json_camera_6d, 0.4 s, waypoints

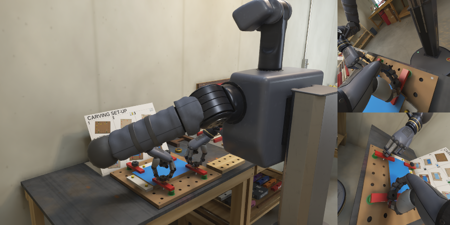R 127 231 1314, 0 96 26, -98 5 -21, 25, tips 15 27 124, 24 66 125, 6 68 125, -9 40 58, -21 41 52. L -23 267 1185, 0 96 27, -99 3 -14, 25, tips 16 -26 124, 24 -66 125, 6 -67 125, -10 -41 57, -21 -40 52. Base. Camera 628, 0 -96 -26
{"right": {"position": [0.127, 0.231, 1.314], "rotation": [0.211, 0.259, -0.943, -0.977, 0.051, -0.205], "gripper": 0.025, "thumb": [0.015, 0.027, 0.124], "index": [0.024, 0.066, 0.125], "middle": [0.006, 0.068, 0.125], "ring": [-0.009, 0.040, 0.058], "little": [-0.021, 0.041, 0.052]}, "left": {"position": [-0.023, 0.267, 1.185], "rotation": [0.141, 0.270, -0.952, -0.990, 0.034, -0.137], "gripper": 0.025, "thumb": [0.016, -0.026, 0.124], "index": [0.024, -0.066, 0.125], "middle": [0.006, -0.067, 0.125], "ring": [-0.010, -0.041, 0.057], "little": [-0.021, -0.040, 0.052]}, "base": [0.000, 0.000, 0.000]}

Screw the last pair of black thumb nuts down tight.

{"right": {"position": [0.126, 0.232, 1.315], "rotation": [-0.582, 0.211, -0.786, -0.813, -0.156, 0.561], "gripper": 0.010, "thumb": [0.016, 0.045, 0.119], "index": [0.023, 0.059, 0.123], "middle": [0.005, 0.060, 0.123], "ring": [-0.010, 0.042, 0.057], "little": [-0.021, 0.041, 0.051]}, "left": {"position": [-0.021, 0.267, 1.186], "rotation": [-0.677, 0.192, -0.711, -0.736, -0.181, 0.652], "gripper": 0.010, "thumb": [0.017, -0.045, 0.119], "index": [0.023, -0.060, 0.123], "middle": [0.006, -0.060, 0.122], "ring": [-0.011, -0.042, 0.056], "little": [-0.021, -0.041, 0.051]}, "base": [0.000, 0.000, 0.000]}
